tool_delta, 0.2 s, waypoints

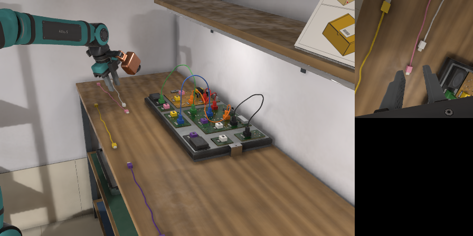R -255 502 1427, 21 95 24, 48 -31 82, 30. Base. Camera 616, 0 41 91, 100 1 0

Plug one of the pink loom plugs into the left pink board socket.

R574547519505517524500 B500500500
